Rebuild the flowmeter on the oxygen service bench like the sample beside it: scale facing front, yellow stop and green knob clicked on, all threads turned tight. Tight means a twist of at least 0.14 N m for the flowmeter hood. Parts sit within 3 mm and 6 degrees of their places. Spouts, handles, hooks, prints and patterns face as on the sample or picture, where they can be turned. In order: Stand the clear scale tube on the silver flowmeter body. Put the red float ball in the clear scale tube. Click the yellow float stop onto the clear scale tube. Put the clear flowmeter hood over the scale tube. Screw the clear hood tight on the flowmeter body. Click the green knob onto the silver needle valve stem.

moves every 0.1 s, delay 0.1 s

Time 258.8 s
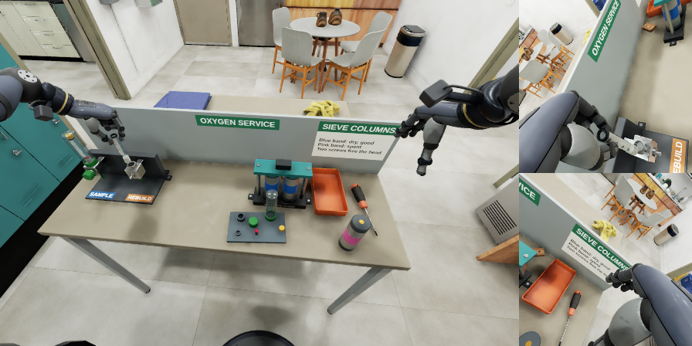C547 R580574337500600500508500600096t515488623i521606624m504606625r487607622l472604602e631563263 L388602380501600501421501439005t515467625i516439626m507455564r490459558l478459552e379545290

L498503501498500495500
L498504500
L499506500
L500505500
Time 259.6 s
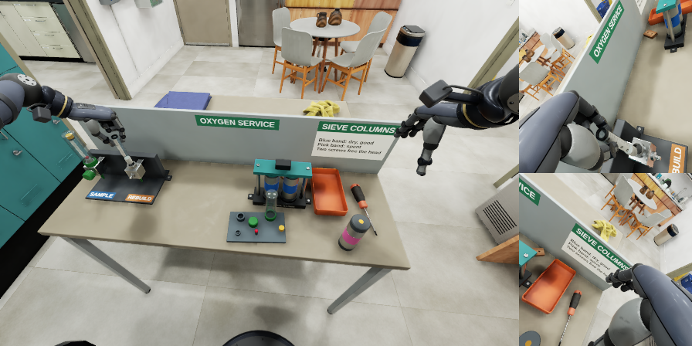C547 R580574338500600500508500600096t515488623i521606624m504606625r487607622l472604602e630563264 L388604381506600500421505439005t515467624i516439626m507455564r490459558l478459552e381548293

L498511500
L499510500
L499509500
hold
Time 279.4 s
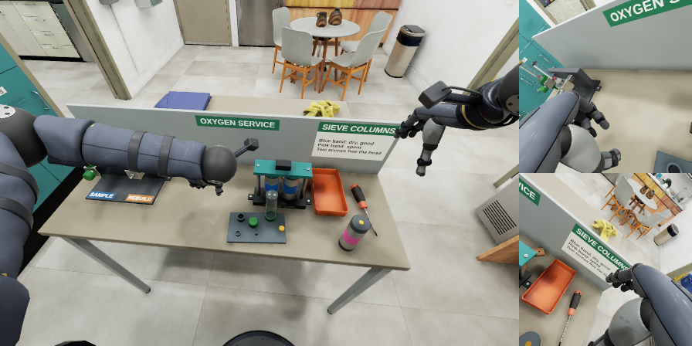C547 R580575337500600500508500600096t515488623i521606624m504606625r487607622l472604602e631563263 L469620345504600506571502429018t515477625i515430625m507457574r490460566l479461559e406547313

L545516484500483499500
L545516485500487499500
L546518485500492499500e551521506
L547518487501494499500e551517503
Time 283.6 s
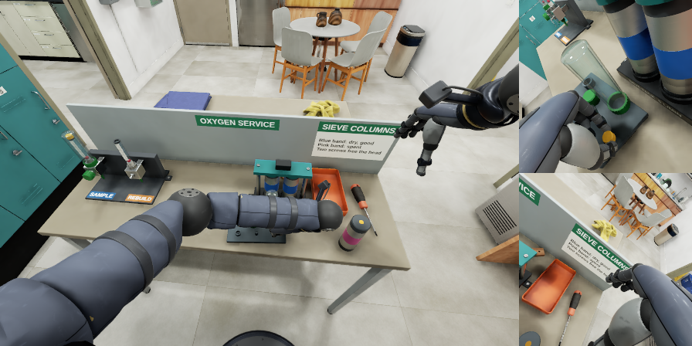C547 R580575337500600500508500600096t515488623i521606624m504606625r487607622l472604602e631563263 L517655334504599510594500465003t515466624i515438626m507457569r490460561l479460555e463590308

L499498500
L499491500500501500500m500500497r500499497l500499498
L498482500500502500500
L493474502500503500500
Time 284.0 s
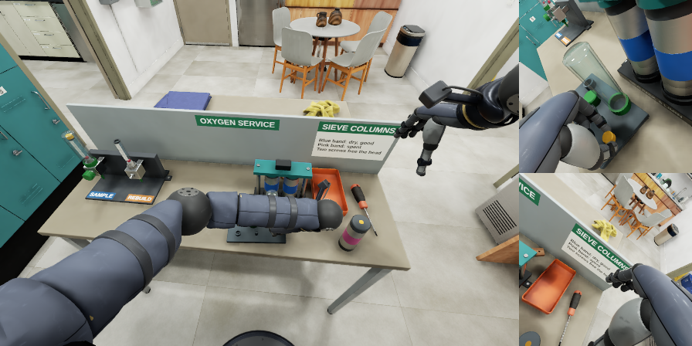C547 R580575337500600500508500600096t515488623i521606624m504606625r487607622l472604602e631563263 L517654334504599510594500465003t515466624i515438625m507456566r491460558l479460553e463590309

L486469505500504500500m500499498r499499499l500499499e481483513
L474472509500508500500e468479516
L464477513500512500500e456479515
L456479516499513500500t502486495r500499499l500499499e447480511
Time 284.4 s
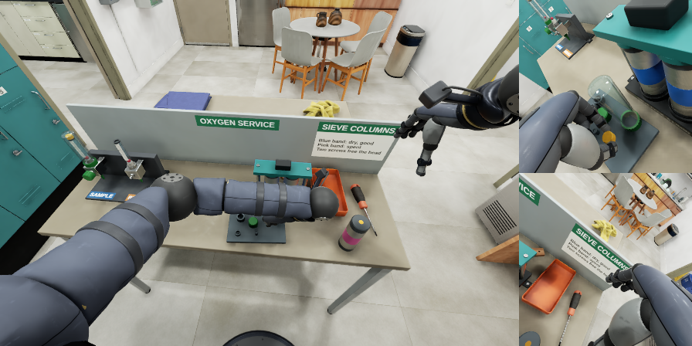C547 R580575337500600500508500600096t515488623i521606624m504606625r487607622l472604602e631563263 L511642336504599510591500458004t515466624i515438625m507456564r490459557l478459552e453583314

L452479517499513500500e444478507
L450479517500513500500e442476502
L450479517500512500500e444475497
L451479517500512500500
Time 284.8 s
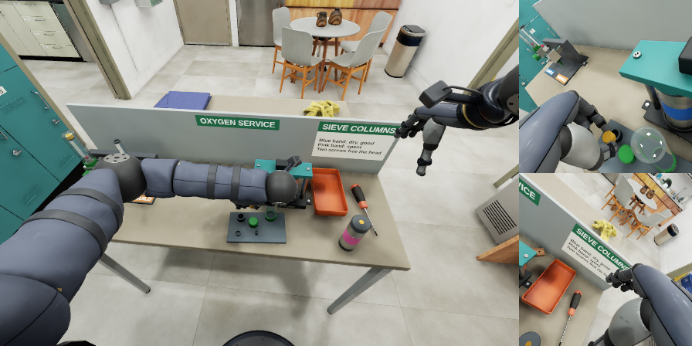C547 R580575337500600500508500600096t515488623i521606624m504606625r487607622l472604602e631563263 L491633343507599509581500441004t515466624i515438625m507455563r490458556l478458551e430574317

L451479517500512501500
L451479517500512501500
L451479517500512500500e449476477
L451479517500512500500
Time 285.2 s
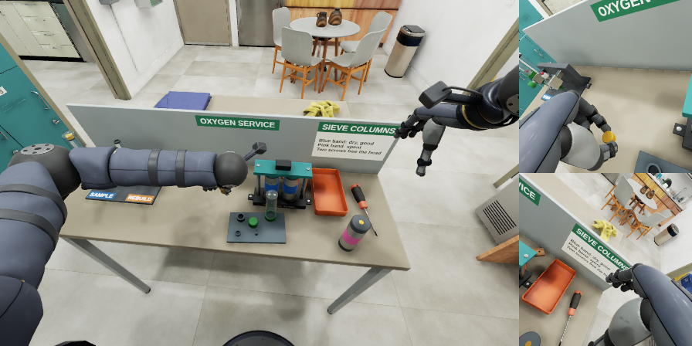C547 R580575337500600500508500600096t515488623i521606624m504606625r487607622l472604602e631563263 L469624351507599507568500427004t515466624i515438625m507455563r490458556l478458551e406564311

L451479517500512500500
L451479517500513500500
L451479518500513500500
L450479518500512500500e469485466
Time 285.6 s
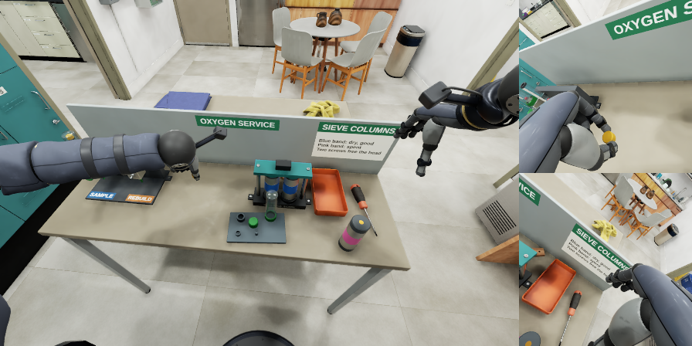C547 R580575337500600500508500600096t515488623i521606624m504606625r487607622l472604602e631563263 L448615358509599505553500415004t515466624i515438625m507455563r490458556l478458551e386556298

L451478517500512500500
L451479517500513500500
L451479517500513500500
L451479517501513500500
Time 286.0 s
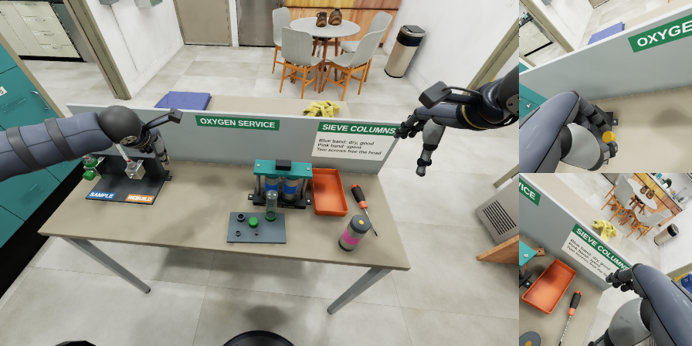C547 R580575337500600500508500600096t515488623i521606624m504606625r487607622l472604602e631563263 L427606365510599503537500407004t515466624i515438625m507455563r490458556l478458551e374551283

L452480517501513500500
L455481516500512500500
L459482515500511500500
L464484513500509501500
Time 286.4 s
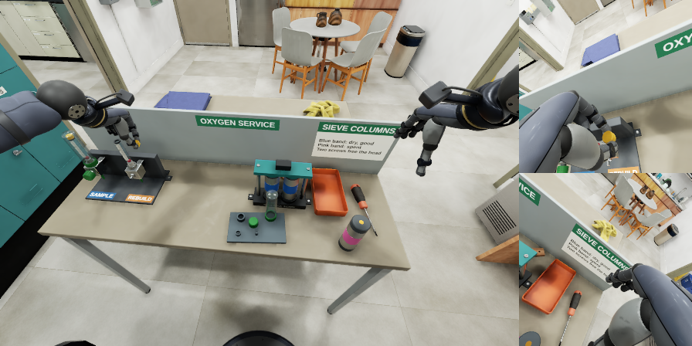C547 R580575337500600500508500600096t515488623i521606624m504606625r487607622l472604602e631563263 L406597373511599502519500402004t515466624i515438625m507455563r490458556l478458551e369549275

L469486511501508501500e501495500
L475490508501507501500
L480493506500506500500
L488500504500506500500
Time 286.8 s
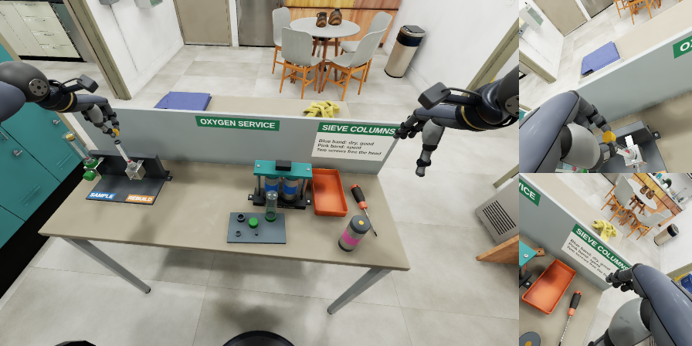C547 R580575337500600500508500600096t515488623i521606624m504606625r487607622l472604602e631563263 L392591377511599501507501400004t515466624i515438625m507455563r490458556l478458551e369548275

L495506502500505501500
L499506501
hold
hold
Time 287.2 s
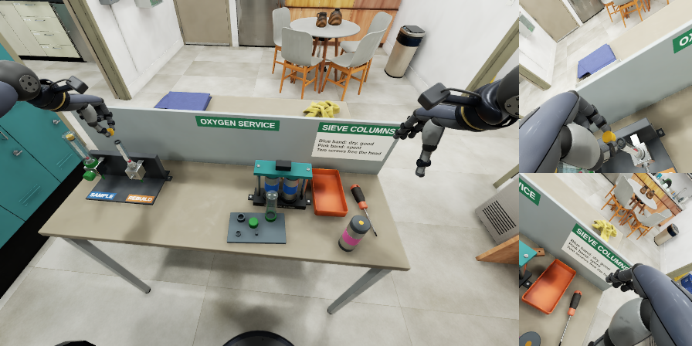C547 R580575337500600500508500600096t515488623i521606624m504606625r487607622l472604602e631563263 L389592379510599500500500400004t515466624i515438625m507455563r490458556l478458551e370549275

hold
L501507499
L502514499500500499500
L501515499
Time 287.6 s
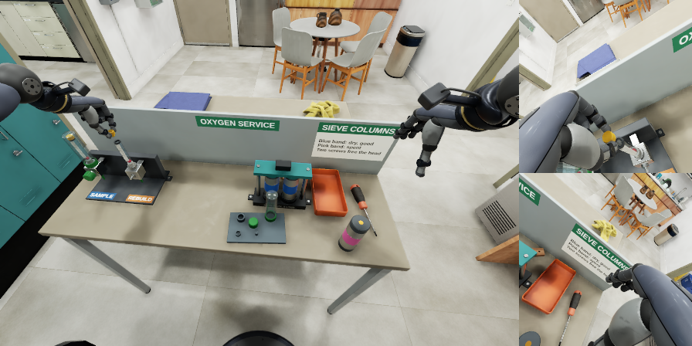C547 R580575337500600500508500600096t515488623i521606624m504606625r487607622l472604602e631563263 L389594379510599500500500400004t515466624i515438625m507455563r490458556l478458551e370549276

L500511500
L500507500
L501504500
L501503500
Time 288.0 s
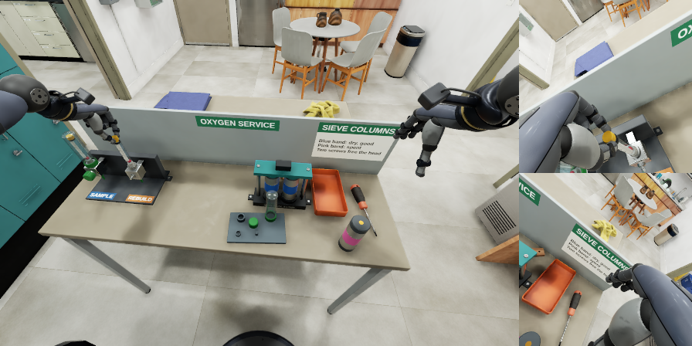C547 R580575337500600500508500600096t515488623i521606624m504606625r487607622l472604602e631563263 L389599378511599500500500400004t515466624i515438625m507455563r490458556l478458551e370550275

L500503500
L500504500
L500504500
hold
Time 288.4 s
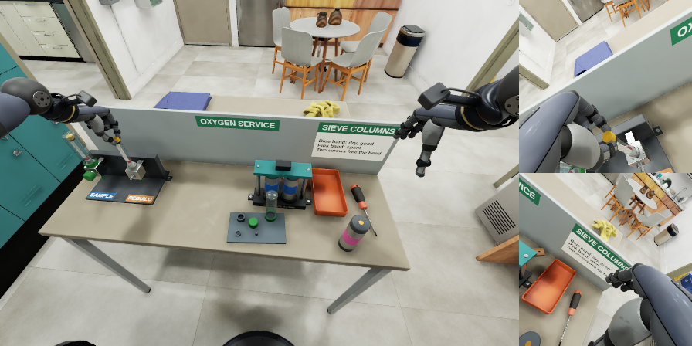C547 R580575337500600500508500600096t515488623i521606624m504606625r487607622l472604602e631563263 L389600379511599500500500400004t515466624i515439625m507455563r490458556l478458551e370551275

L500502499
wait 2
Lt502483494i503517494r500499500
L499503500t503472488i505527487r500500501l501501501
L499505500t504466484i507533483
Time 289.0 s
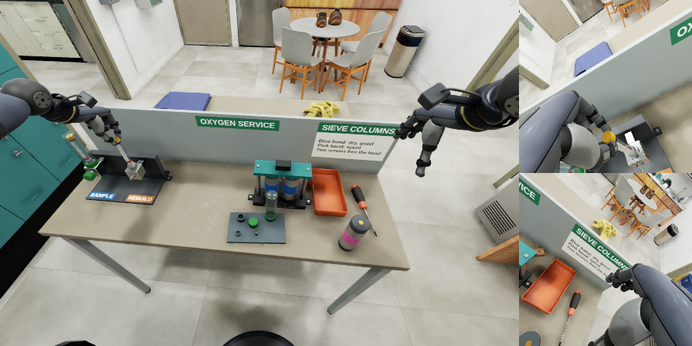C547 R580575337500600500508500600096t515488623i521606624m504606625r487607622l472604602e631563263 L389600379511599501500501400004t515466624i516439625m507455563r490457556l478458551e369551275

L500506500
L500508500r500499499
L499510500l500500499
L499512500
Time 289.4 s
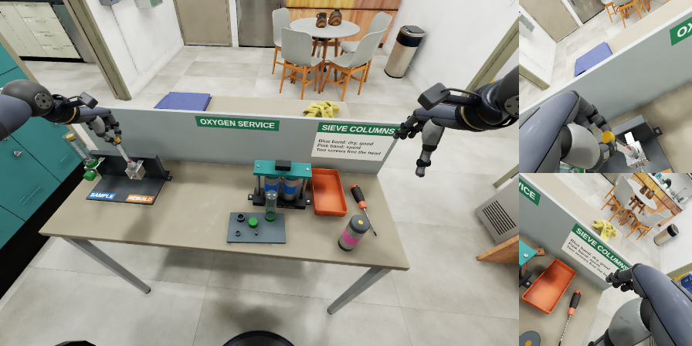C547 R580575338500600500508500600096t515488623i521606624m504606625r487607622l472604602e631563263 L389601379511599501500501400003t514465624i516439625m507455563r490457556l479459552e369551276

L499513500
L499515500
L498516500
L498516499
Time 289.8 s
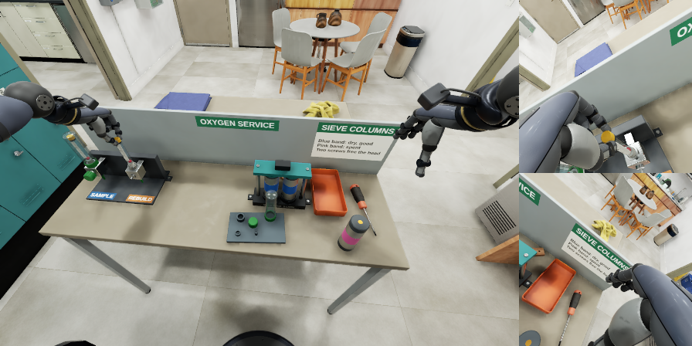C547 R580575338500600500508500600096t515488623i521606624m504606625r487607622l472604602e630563264 L389601380511599502500502400003t515465624i516439625m507455563r490457556l478459551e369551276

hold
L498516500
hold
hold
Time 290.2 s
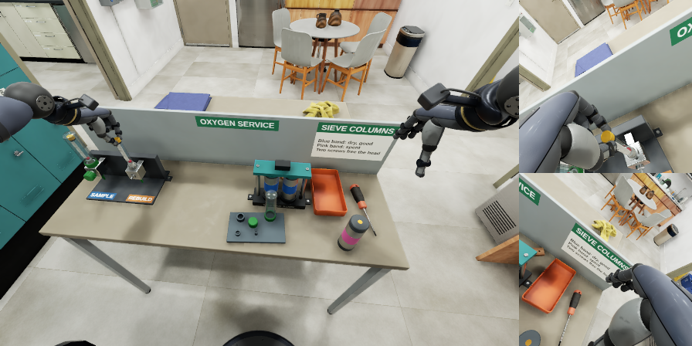C547 R580575338500600500508500600096t515488623i521606624m504606625r487607622l472604602e630563264 L389601380511599502500502400002t514465624i516439625m507455563r490457556l478459551e369551276

hold
hold
hold
L498512500t504472488i505527488m500499499
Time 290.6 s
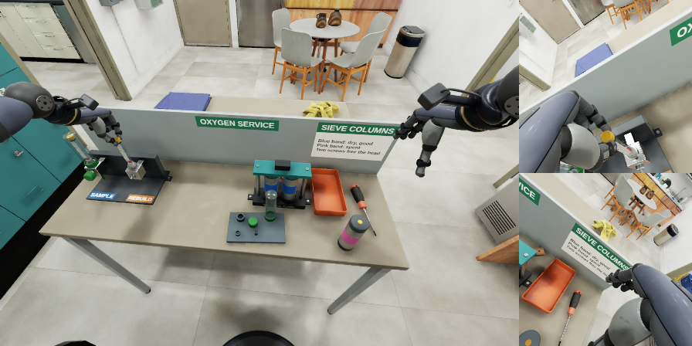C547 R580575338500600500508500600096t515488623i521606624m504606625r487607622l472604602e630563264 L389601380511599502500502400002t514465624i516439625m507455563r490457556l478459551e369551276

L498507500t503476490i504523490
L498503500t503479492i504521492
L499500500t502481493i501519493
L500499500t505483494i495517493
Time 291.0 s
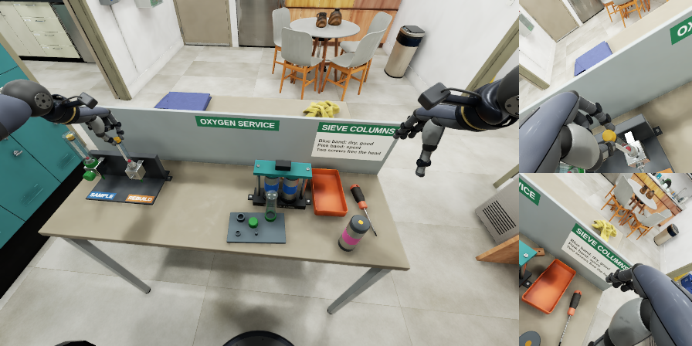C547 R580575337500600500508500600096t515488623i521606624m504606625r487607622l472604602e631563263 L389601379511599501500501400002t512464623i522440625m507454562r490457556l478459551e369551275

Lt508485495i498516494
Li501515495
Lt506484495i502514495
Lt502485495
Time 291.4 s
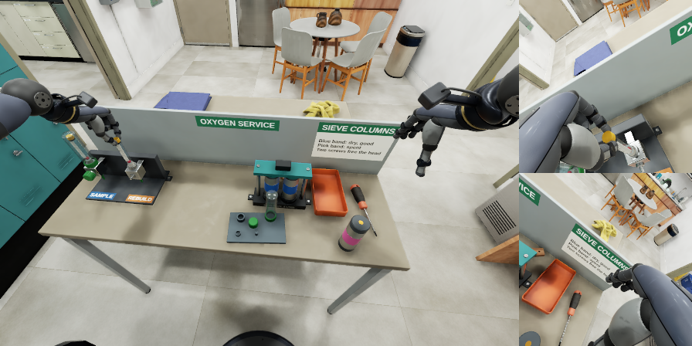C547 R580575337500600500508500600096t515488623i521606624m504606625r487607622l472604602e631563263 L389601379511599500500500400004t516466624i515439625m507455562r490457556l478459551e369551275

Lt500490497i501509497
Lt500498499i500502499
Lt500501500i500499500
Lt500502500i500498500
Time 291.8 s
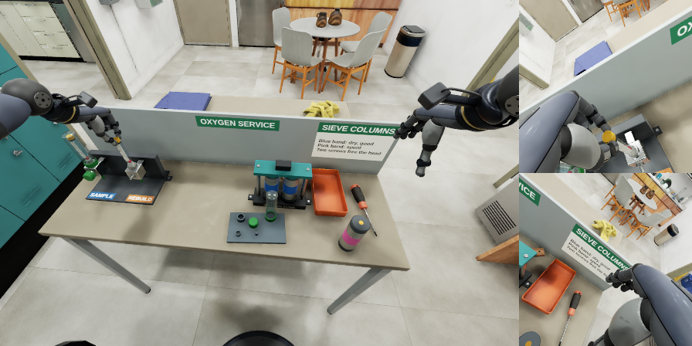C547 R580575337500600500508500600096t515488623i521606624m504606625r487607622l472604602e631563263 L389601379511599500500500400006t516467624i515438625m507455562r490457556l478459551e370551275

Lt500503500i500497500
Lt500507500i500495500m500500501r500501501l500500501
Lt500513500i500489500m500501505r500502504l500501503
Lt499511500i500491500m500501506
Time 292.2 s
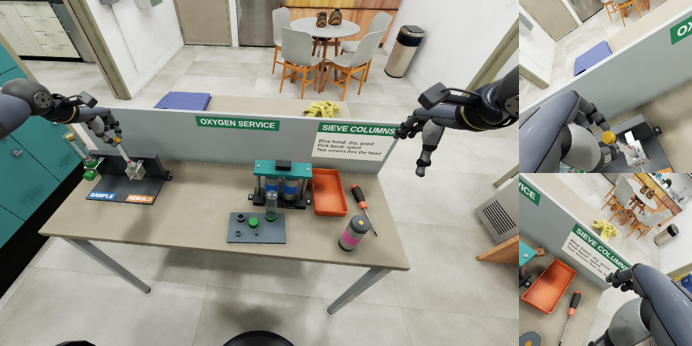C547 R580575337500600500508500600096t515488623i521606624m504606625r487607622l472604602e631563263 L390601379511599500500500400013t516472624i515433625m507455563r490457556l478459551e370551275

Lm499500506r500502507l501502506
Lm499500506l500500504
Lm499501505r500500504l500500503
L500499500m500501504r500500502l500500502
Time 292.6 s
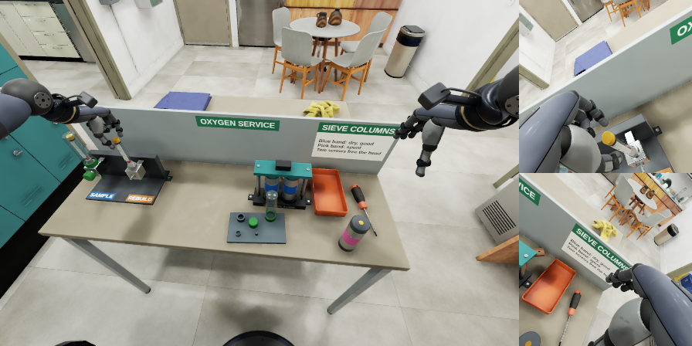C547 R580575337500600500508500600096t515488623i521606624m504606625r487607622l472604602e631563263 L390601379511599500500500400025t516481624i515426625m506455571r490460563l478460557e370551275

Lm500501503r500500502
L500497500
L500495500m500500501l501500501
L500491499
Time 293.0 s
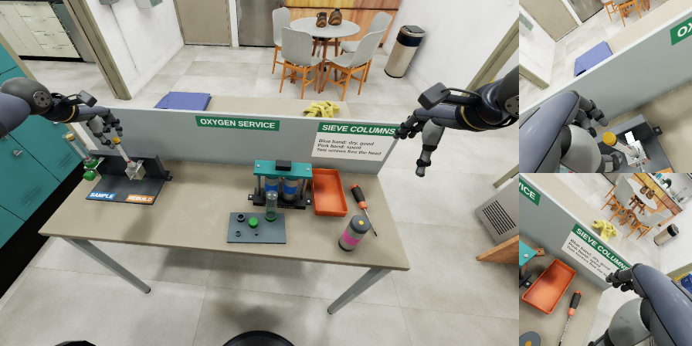C547 R580575337500600500508500600096t515488623i521606624m504606625r487607622l472604602e631563263 L390600379511599500500500400025t515481624i515425625m506457574r490460565l478461558e370551275

L500489499
L500487500
L500488500
L500490500
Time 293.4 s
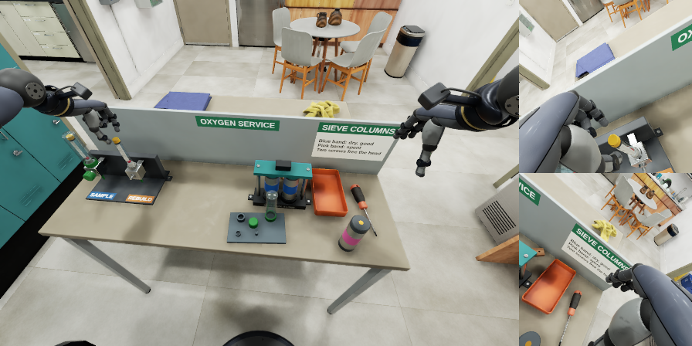C547 R580575337500600500508500600096t515488623i521606624m504606625r487607622l472604602e631563263 L389595379511599500500500400025t515481624i515425625m506457574r490460566l479460559e370550275

L500493500
L500496500
hold
hold
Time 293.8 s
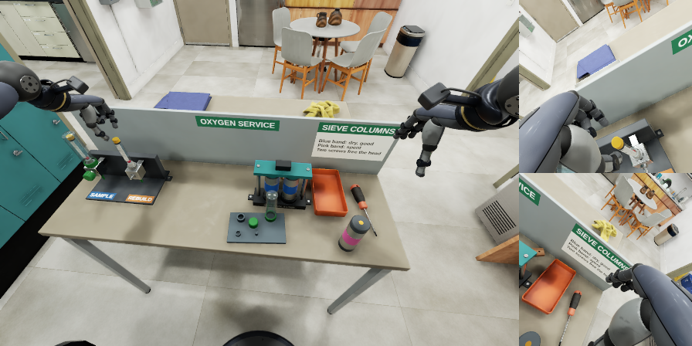C547 R580575337500600500508500600096t515488623i521606624m504606625r487607622l472604602e631563263 L389592378511599500500500400025t515481624i515425625m506457574r490460566l479460559e370549275

Re500500501 L500506500500498502500t500499500e500497501
L500512500499495503500t500496500i500504500
L501516501500493504500
L501519501500492505500
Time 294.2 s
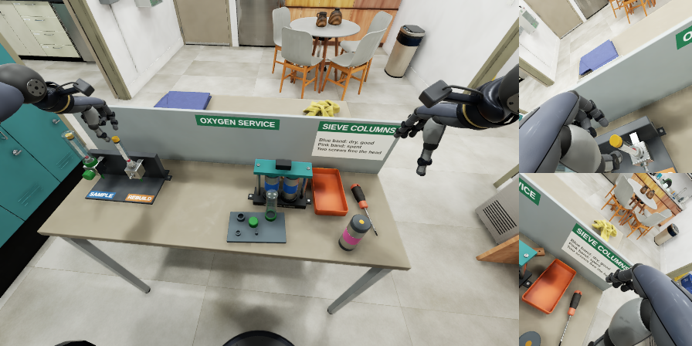C547 R580574337500600500508500600096t515488623i521606624m504606625r487607622l472604602e631562263 L389595379508600500505500400022t515479624i515427625m506457574r490460566l479460559e370548276

L501519500499493505500t500496500i500503500m500500499
L501516500500494504500t500499500i500501500m500499500
L500512500500495503500t500496499i500504499m500500499
L500509500500496502500t499501500i499499500m500500501
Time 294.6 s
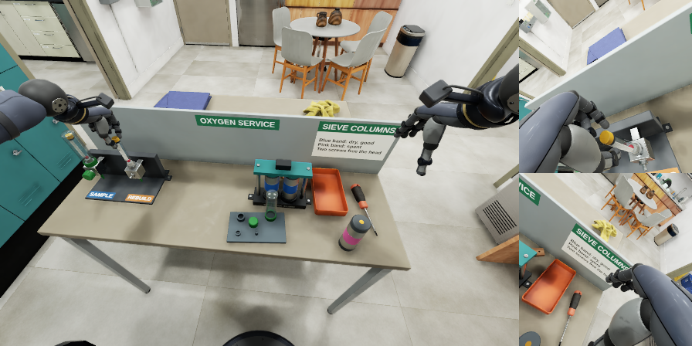C547 R580574337500600500508500600096t515488623i521606624m504606625r487607622l472604602e631562263 L389602379501600500515500401018t516476624i516430625m506456574r490460566l479460559e370549277

Li499500500
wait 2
Lt500496500i500504500
L500500500t500495500
hold
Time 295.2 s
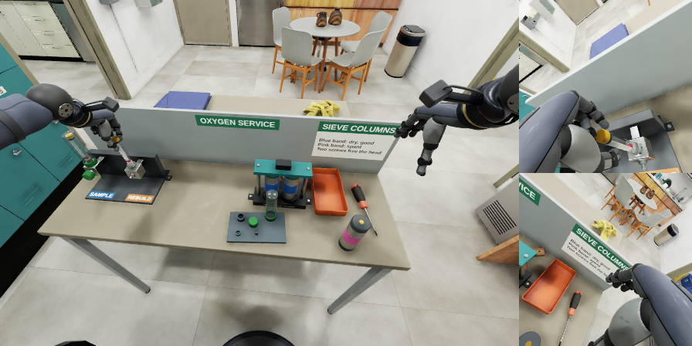C547 R580574337500600500508500600096t515488623i521606624m504606625r487607622l472604602e631562263 L389604379500600500517500402018t515476624i515430625m506457574r490460566l479460559e371550277

Lt500496500i500504500
Lt500496500i500504500
Li500504500
Lt500496500i500504500
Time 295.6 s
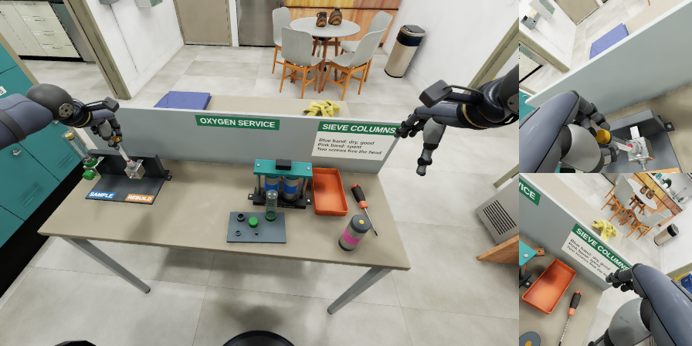C547 R580574337500600500508500600096t515488623i521606624m504606625r487607622l472604602e631562263 L389604379500600500517500402010t515470624i515435625m506457574r490460566l479460559e371550277

Lt500496500i500504500
Lt500496500i501504500
Lt500498499i500503499
Lt501495498i501505498m500500497r500500498l500500498
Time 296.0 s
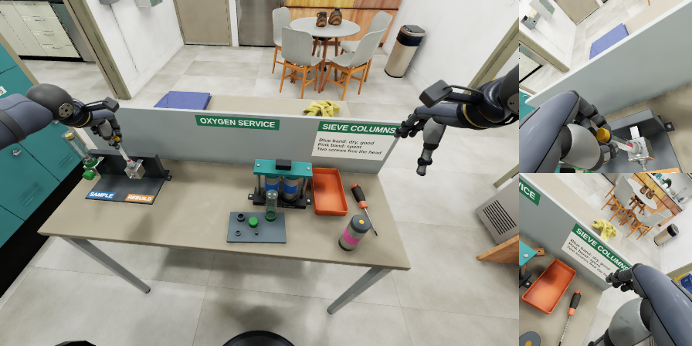C547 R580574337500600500508500600096t515488623i521606624m504606625r487607622l472604602e631562263 L389604379500600500517500402005t515468625i515438626m506457574r490460566l479460559e371550277

Lr500500497
Lt501493499i501506499m500500497l500500497
Lt500494499m500500497r500500497
Lm500500497r500500497l500500498
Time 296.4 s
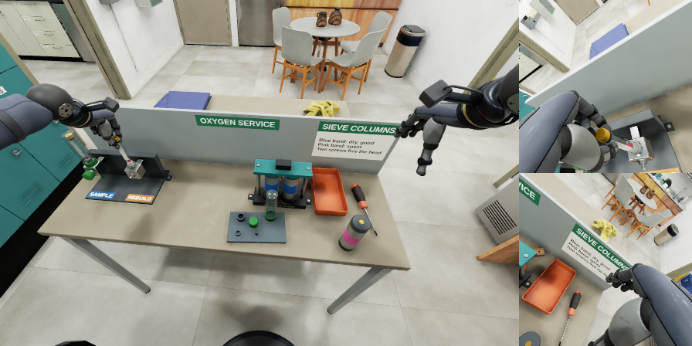C547 R580574337500600500508500600096t515488623i521606624m504606625r487607622l472604602e631562263 L389604379500600500517500402005t515467624i516438625m506456572r490460563l479460557e371550277

Lm500500497l500499498
hold
L500500500500501500500m500500497r499499499l500499498
L500500500500502500500
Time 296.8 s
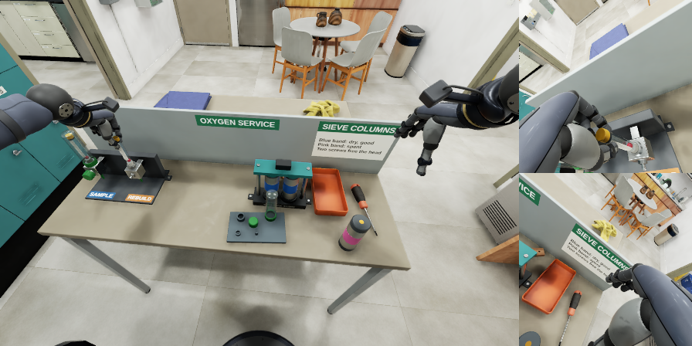C547 R580574337500600500508500600096t515488623i521606624m504606625r487607622l472604602e631562263 L389604379500600500517500402005t515467624i516439626m506456569r491460560l479460554e371550277

L500500500500503500500
L500500500500503500500t501494498r500499499
hold
hold
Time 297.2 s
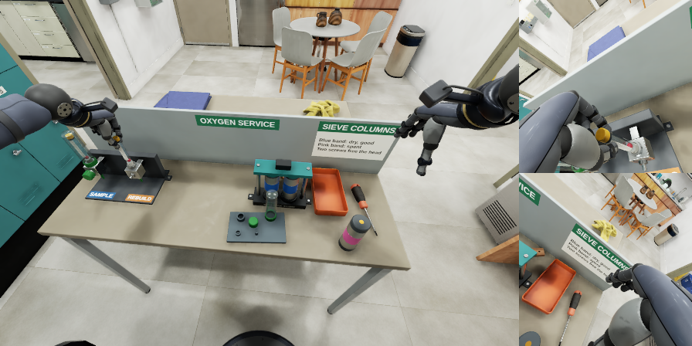C547 R580574337500600500508500600096t515488623i521606624m504606625r487607622l472604602e631562263 L389604379500600500514500401005t515467624i516439626m506456566r490459560l478459553e370550277

hold
Lt500497499i500503499
Lt500500501i500501500
Lt500501500i500498500
Lt500502500i500497500
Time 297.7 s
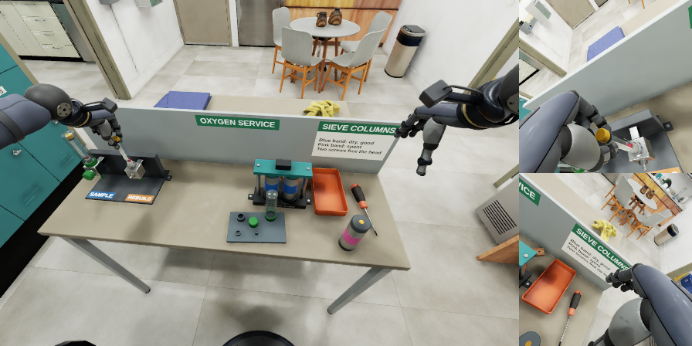C547 R580574337500600500508500600096t515488623i521606624m504606625r487607622l472604602e631562263 L389604379500600500513500401006t515468625i515438626m506456566r490458559l478459553e370550277

Lt500504500i500496500
Lt500507500i499493500m500500502r500500502l500500502
Lm500500505l500501504
hold
